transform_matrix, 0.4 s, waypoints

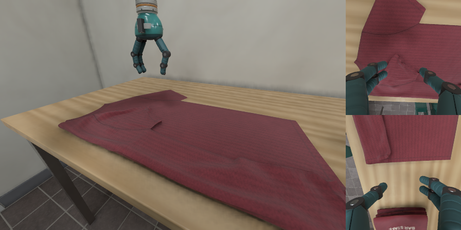R 477 -208 158, 0 0 -100, 100 0 0, 68, tips 0 -43 146, 12 42 147, -12 42 146. L 556 297 154, 0 -1 -100, 1 -100 1, 68, tips 0 43 146, 12 -42 147, -12 -42 147. Base. Head 26 29. Camera 186 39 217, 79 38 -48, 43 -90 0
right matrix: 0.000 1.000 -0.001 0.477 1.000 0.000 0.002 -0.208 0.002 -0.001 -1.000 0.158; gripper: 0.068; thumb: 0.000 -0.043 0.146; index: 0.012 0.042 0.147; middle: -0.012 0.042 0.146
left matrix: 1.000 0.007 -0.003 0.556 0.007 -1.000 -0.008 0.297 -0.003 0.008 -1.000 0.154; gripper: 0.068; thumb: 0.000 0.043 0.146; index: 0.012 -0.042 0.147; middle: -0.012 -0.042 0.147
base: 0.000 0.000 0.000
head: 0.450 0.498

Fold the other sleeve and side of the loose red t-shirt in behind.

right matrix: 0.000 1.000 -0.003 0.479 1.000 0.000 0.000 -0.207 0.000 -0.003 -1.000 0.157
left matrix: 1.000 0.007 -0.005 0.557 0.007 -1.000 -0.009 0.298 -0.005 0.009 -1.000 0.153
base: 0.104 0.047 0.000
